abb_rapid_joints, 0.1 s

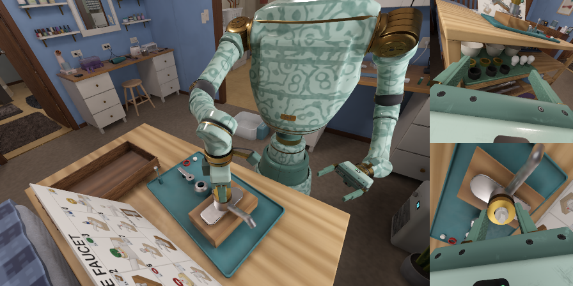R joints 68 10 -56 65 96 -125 149, 565 -91 126, 0 0 -100, 88 48 0, 49. L joints -32 18 1 91 -58 59 -148, 270 210 -26, 74 -67 -7, -67 -74 6, 110. Torso joints 354. Base. Camera 867 89 567, -67 -42 -61, -47 88 -8
T_ROB_R: MoveAbsJ [67.7,9.6,-56.3,65.1,96.2,-125.4,148.8], vmax, fine, tool0;
T_ROB_R: g_MoveTo 48.6;
T_ROB_L: MoveAbsJ [-31.6,18.1,0.7,91.4,-58.1,59.0,-147.8], vmax, fine, tool0;
T_ROB_L: g_MoveTo 110.0;
Set_torso [353.9];
Set_base [0.0,0.0,0.0];

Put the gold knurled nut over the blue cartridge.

T_ROB_R: MoveAbsJ [67.8,9.8,-56.7,65.1,96.3,-124.4,159.1], vmax, fine, tool0;
T_ROB_R: g_MoveTo 45.5;
T_ROB_L: MoveAbsJ [-31.6,18.1,0.7,91.3,-58.1,59.1,-147.8], vmax, fine, tool0;
